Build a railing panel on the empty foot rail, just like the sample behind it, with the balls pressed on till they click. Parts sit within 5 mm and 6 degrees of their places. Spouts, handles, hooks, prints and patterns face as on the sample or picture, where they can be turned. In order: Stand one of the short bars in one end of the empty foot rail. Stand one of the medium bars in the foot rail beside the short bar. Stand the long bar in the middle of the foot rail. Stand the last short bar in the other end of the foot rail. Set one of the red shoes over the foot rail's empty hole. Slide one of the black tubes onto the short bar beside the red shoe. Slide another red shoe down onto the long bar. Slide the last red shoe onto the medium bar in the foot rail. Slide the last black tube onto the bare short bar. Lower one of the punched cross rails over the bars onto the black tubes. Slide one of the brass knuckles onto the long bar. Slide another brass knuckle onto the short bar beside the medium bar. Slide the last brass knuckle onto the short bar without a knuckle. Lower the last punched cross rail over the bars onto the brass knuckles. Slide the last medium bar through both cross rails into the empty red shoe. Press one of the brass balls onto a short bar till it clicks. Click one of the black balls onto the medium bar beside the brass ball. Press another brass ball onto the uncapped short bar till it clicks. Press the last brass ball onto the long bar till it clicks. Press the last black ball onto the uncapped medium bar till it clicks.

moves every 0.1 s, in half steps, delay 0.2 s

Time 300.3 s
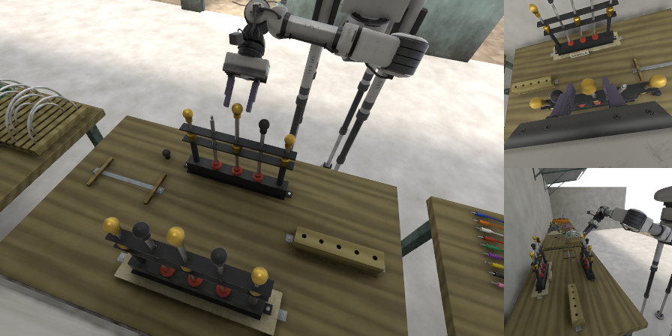C552 R498601383479570432404499529050e596570395

R481534550499494498500
R465558555499494498500
R451570553500494500500
R443574544498494501500
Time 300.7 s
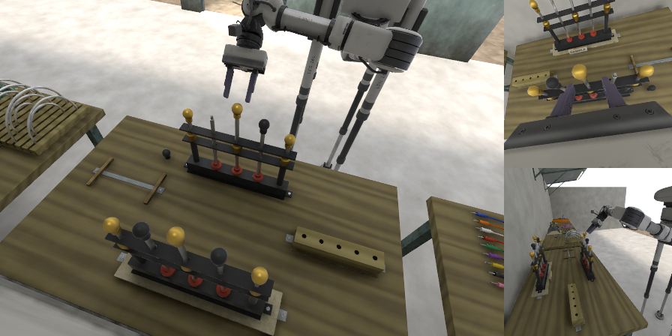C552 R493609393481569431403500526050e588570396

R436574537
R428572533
R423570529
R421568523500502500500
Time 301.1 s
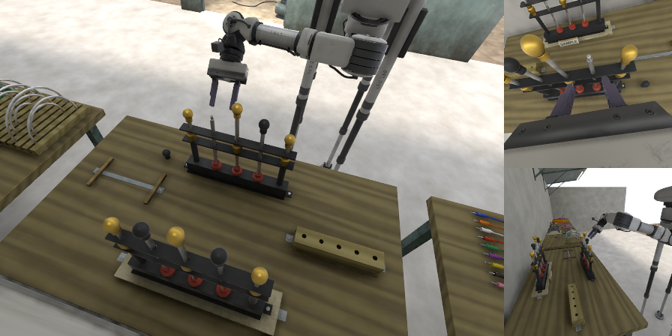C552 R479624401483569430403500523050e571577400

R419566519500504500500
R416566519498506501500
R416566519498508501500
R416564516501508502500
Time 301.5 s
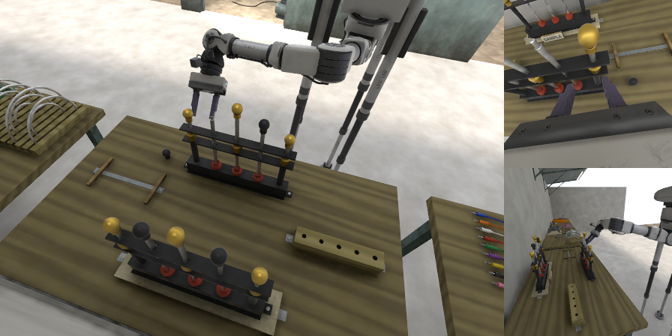C552 R462638405481569430403500526050e555586406

R415564514501506502500
R415566514500506500500
R419568512
R424568509503502501500
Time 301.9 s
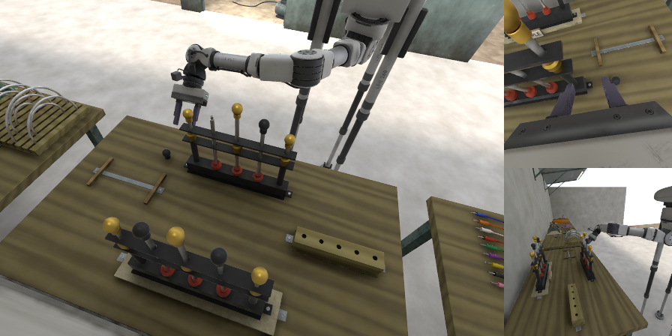C552 R446650408479569431404500529050e541595416

R439562503
R457550498
R475532495
R489518495
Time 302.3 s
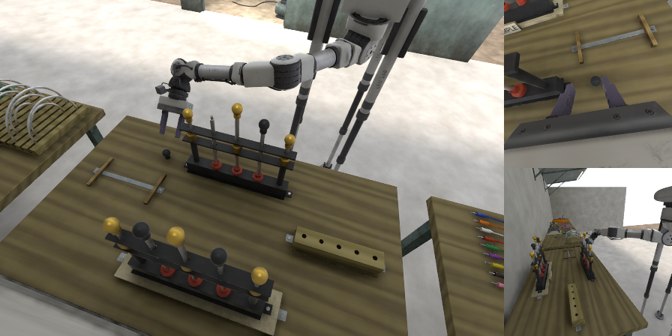C552 R433663409479570432404500529050e531605427

hold
R499502498
hold
hold
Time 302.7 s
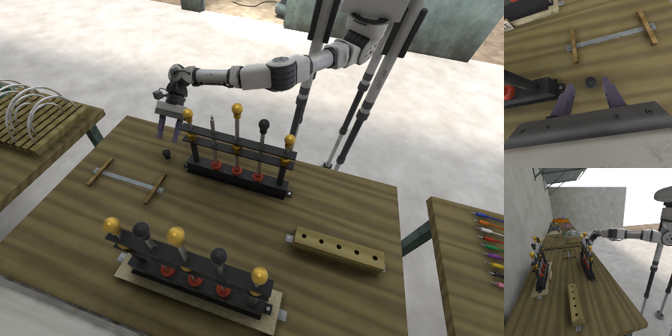C552 R432665409479570432404500530050e531607428

hold
R499508496
R498516489
R494532480
R489544474
R489552474
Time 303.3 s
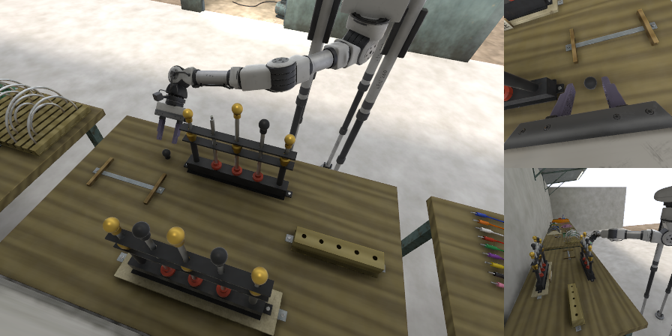C552 R431669406479570432404500529050e530609429

R491552477
R494540485
R498526494
R498512501
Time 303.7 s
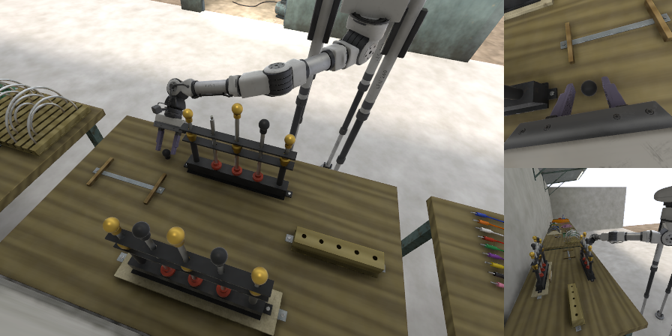C552 R430678402479570432404500529050e529615432

hold
R500500500
R502500499500500500460
R502500499500500500460
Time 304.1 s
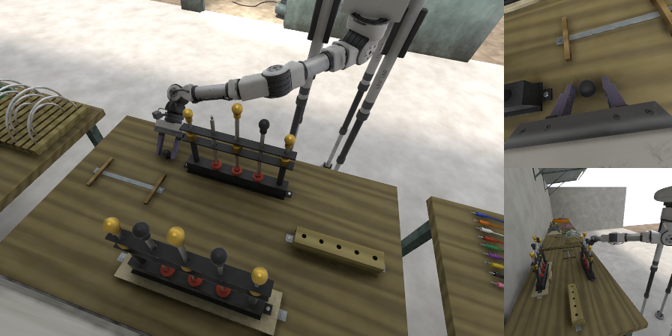C552 R429680402479570432404500530050e529616433

R500500500500500500460
hold
hold
R500500500500500500460
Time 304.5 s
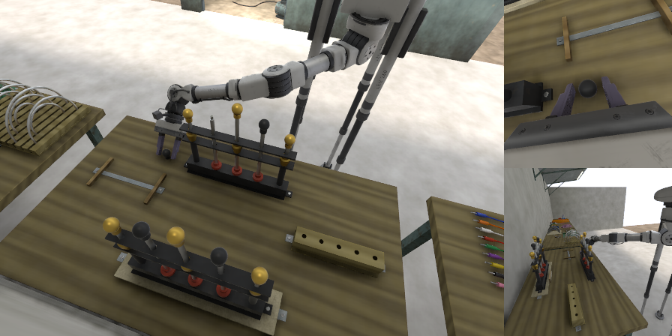C552 R429680402479570432404500530034e529616432

hold
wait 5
R500486500
R503470501
R515444504
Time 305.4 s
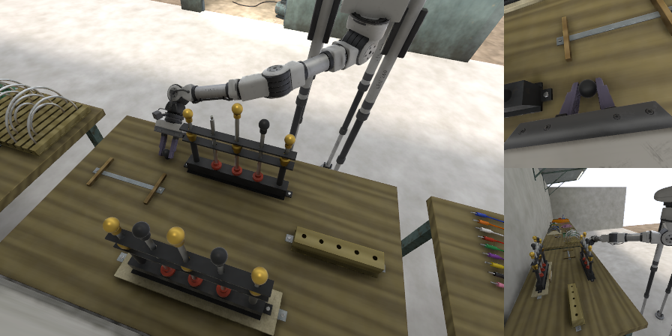C552 R429680402479570432404500530029e529616432

R531424510502500499500
R549410515
R560408520
R566408518
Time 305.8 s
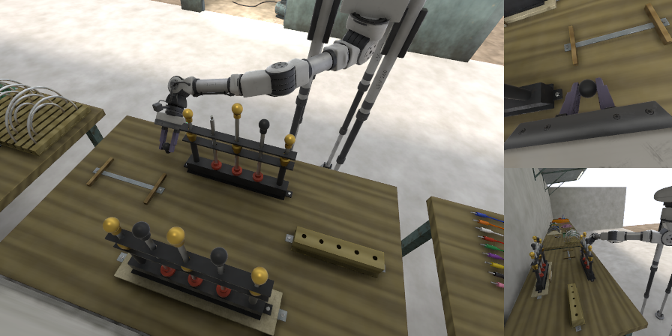C552 R435665404478570432405500530029e534606423

R565408514500498500500
R565406506
R565404499
R566404491
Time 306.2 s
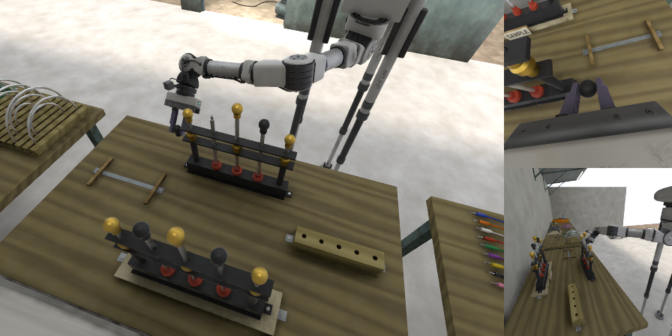C552 R447649407478570432405499530029e544594413

R566406486
R565408482
R567410478
R568410475
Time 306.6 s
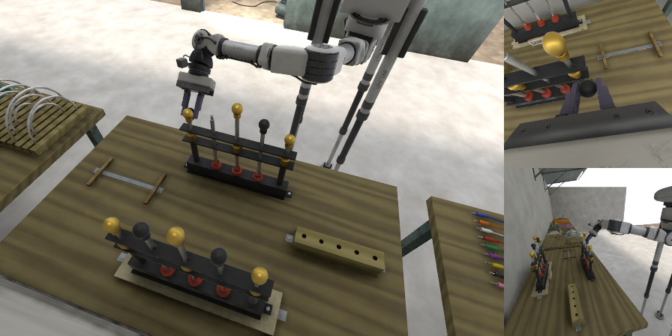C552 R461629405478570432405499530029e557582406

R565414475
R556428476
R546446478
R528470484
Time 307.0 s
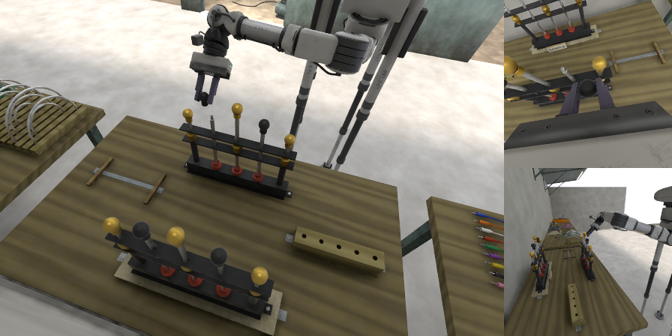C552 R476610399478570432405499530029e570573401

R515490490
hold
R501500497
hold
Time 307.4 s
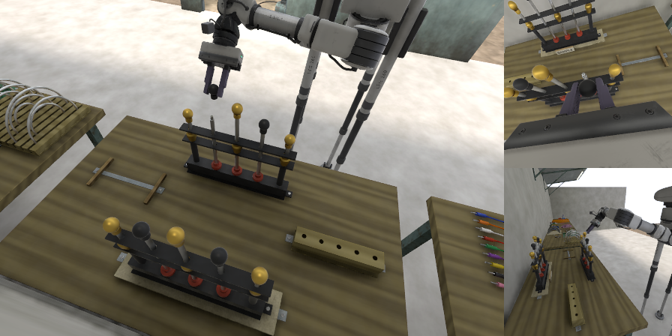C552 R480606397479570432404500530029e575571400

hold
hold
R500502493
R499502484
R496504466
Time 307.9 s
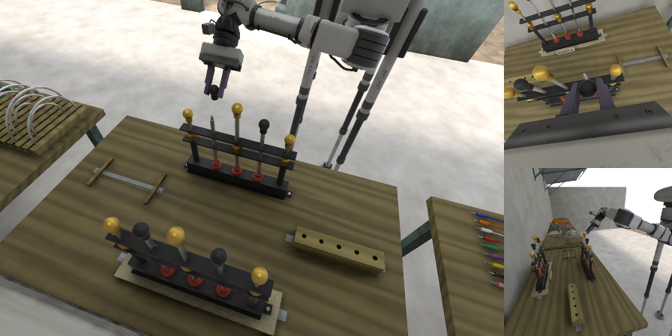C552 R480606396479570432405500530029e575571400

R494508453
R495512450
R497514456
R496516473
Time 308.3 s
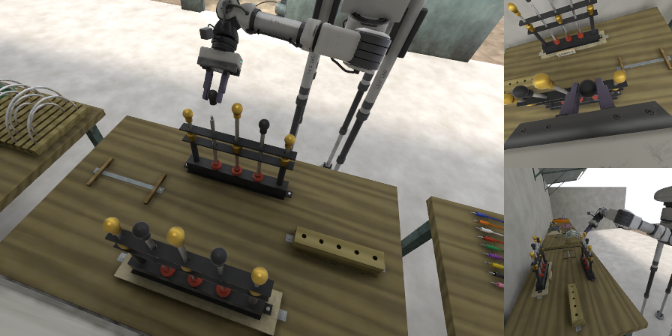C552 R479608388479570432404500529029e576573399

R499516488
R499510498
hold
hold
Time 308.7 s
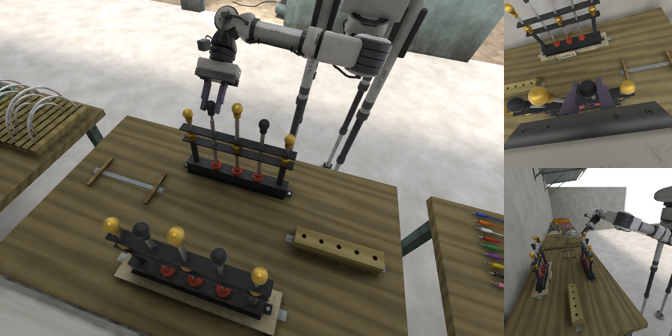C552 R478611384479570432404500530029e577574398

hold
R501502502
R501506502
R500510500
R500510500
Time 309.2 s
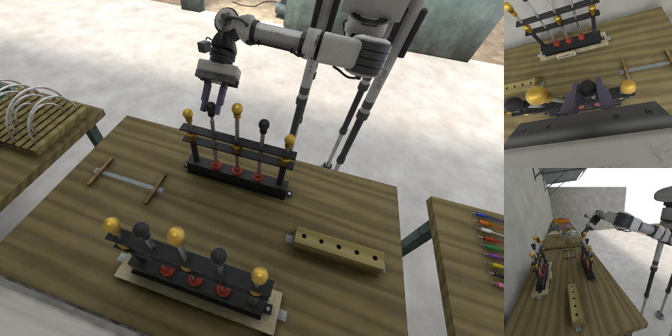C552 R478612384479570432404500530029e577575398

hold
hold
hold
R500504500
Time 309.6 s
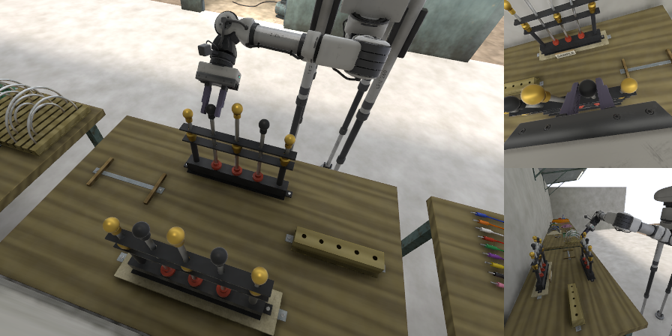C552 R478613384479570432404500530029e577575398

R500510500
R499514498
R499516498
R502518499
R501522497
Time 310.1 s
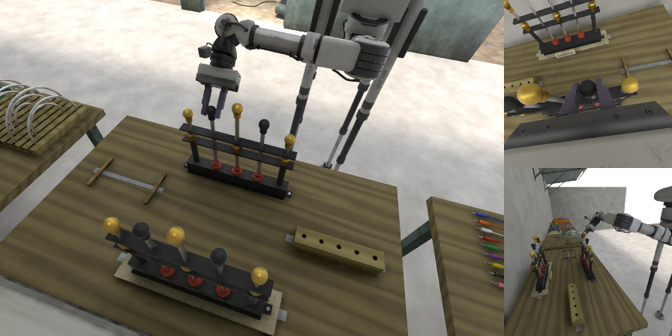C552 R478615384478569431404500530029e577576397

R499524496
hold
hold
R499520498
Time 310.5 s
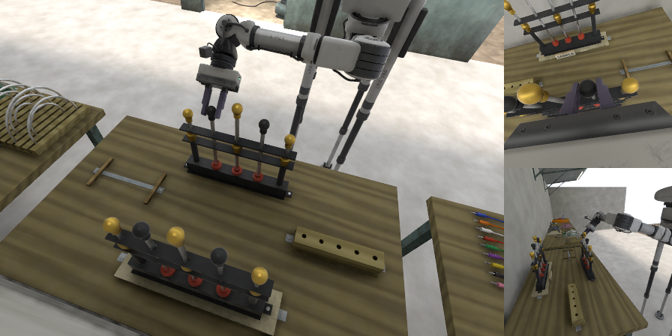C552 R478615384478569431404499530029e577576397

R501514497
R501510497
R501506497503500498521
hold
hold
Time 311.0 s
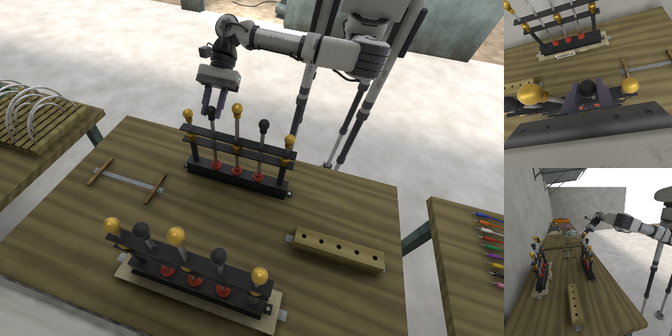C552 R478615384478569431405500530029e577576397

hold
hold
hold
hold
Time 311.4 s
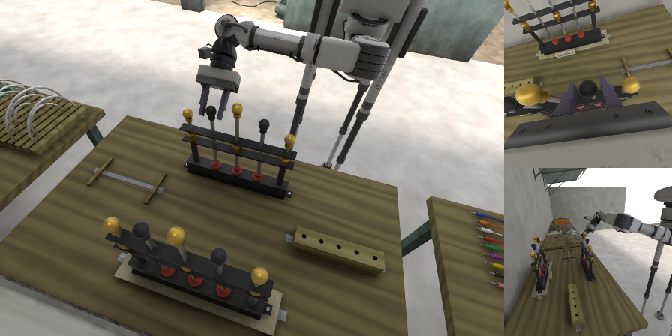C552 R478615384479570432405500530050e577576397

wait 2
R499488498
R500476500
R500458500
R500450500500498500460
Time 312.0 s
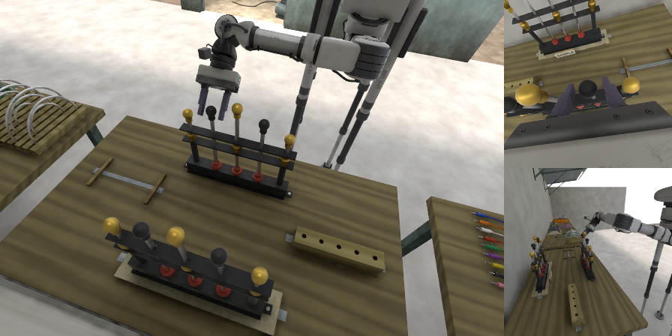C552 R478614383479570432405500530050e577575398

R500458500504500499460
R499476503511500498460
R501492502518500495460
R499500503526500492466
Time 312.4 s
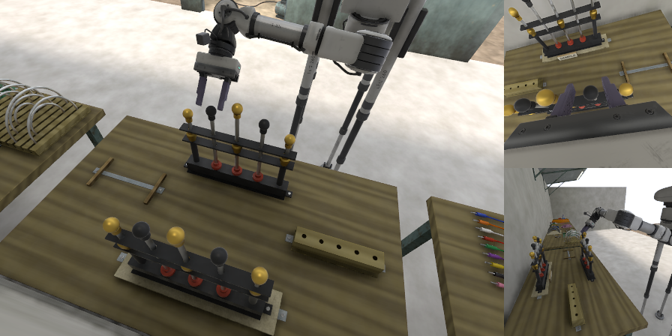C552 R478605384479572433404500530041e577572399

R501504504530500491500
R501504504534500489500
R502502503534500489500
R502500506534500489500
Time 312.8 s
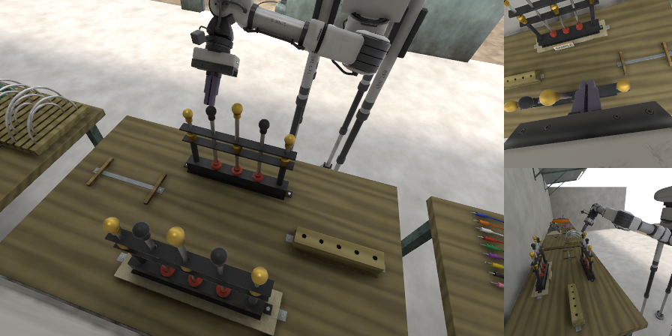C552 R478605385484586451404500529000e575574399

R502498506534498489500
R502496506534498489500
R502496506530500491500
R502498506527500494500
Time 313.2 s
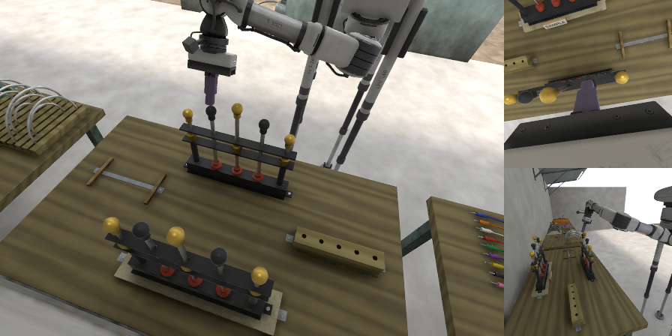C552 R479605386492596474404500529000e569576401

R502502503520500494500
R501506502512500497500
R500510500
R500512500
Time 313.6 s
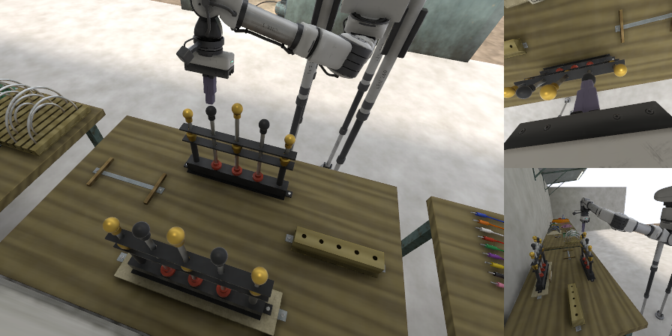C552 R479605387496599488404500529000e566577402

R500514500
R500516500
R500516500
R500516500
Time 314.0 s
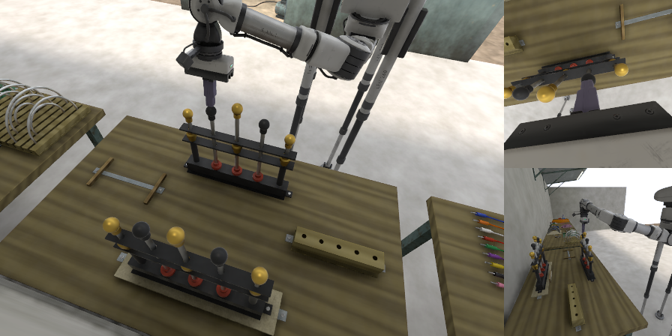C552 R479607387496599489404499529000e566579401

R500524500
R499530498
R498534497
R497538495
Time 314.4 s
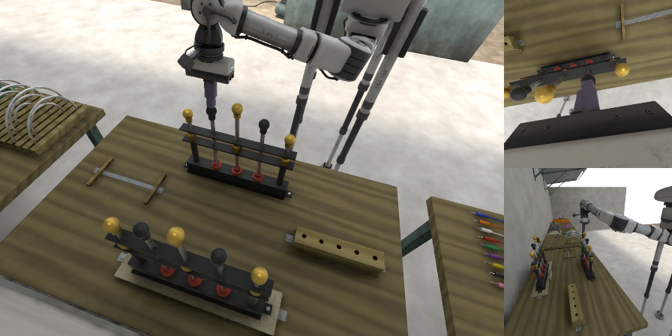C552 R479608387495599488404499529000e567579400

R498538494502500496500
hold
hold
hold
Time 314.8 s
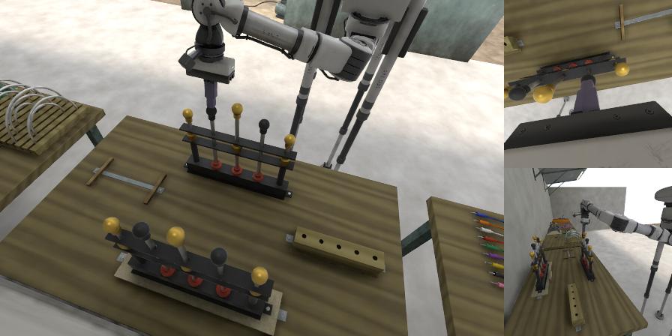C552 R479608387495599488404499529000e567579400

R497524495
R497508495503500498540
R492484503502500499540
R488458518500500500540
R476442546500500500540
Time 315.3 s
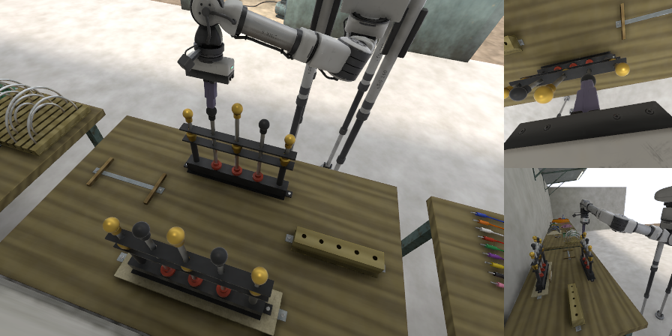C552 R479608387496599489404499529000e566578401

R464446568500500500540
R459458572499500498540
R465468563499500498540
R479478544500500500540
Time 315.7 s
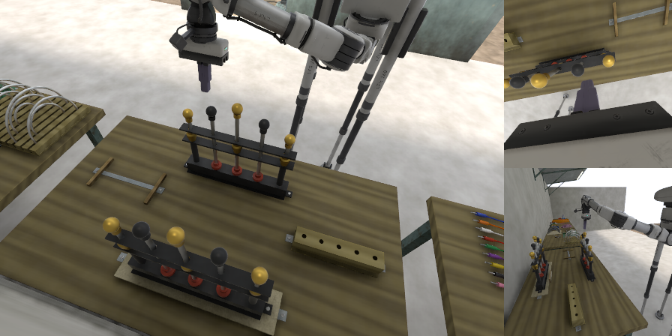C552 R472596399496599489404500529007e558572408

R488486525500500500539
hold
R497500502
hold
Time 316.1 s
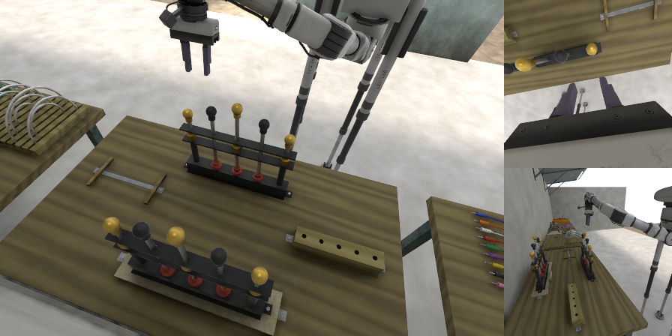C552 R469593405497599489404500529057e554570412

hold
hold
hold
hold
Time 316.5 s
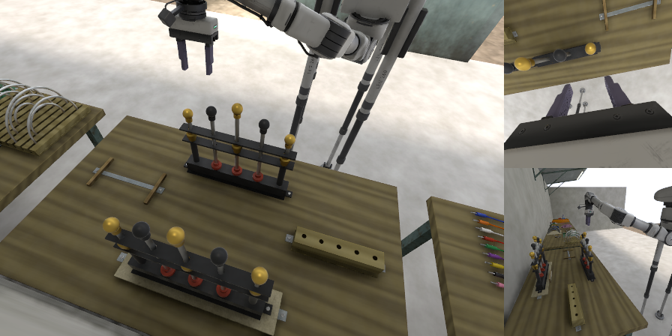C552 R469593405497599489404500529060e554570412

hold
hold
hold
hold
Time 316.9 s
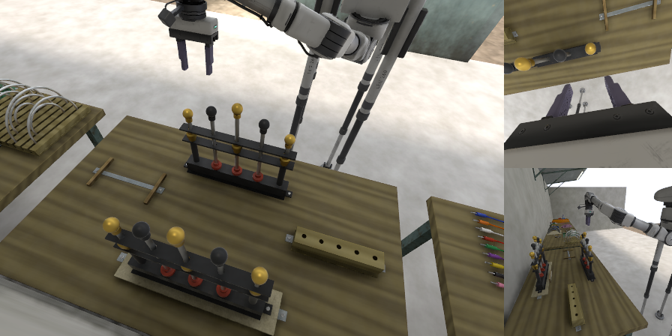C552 R469593405497599489404500529060e554570412

done
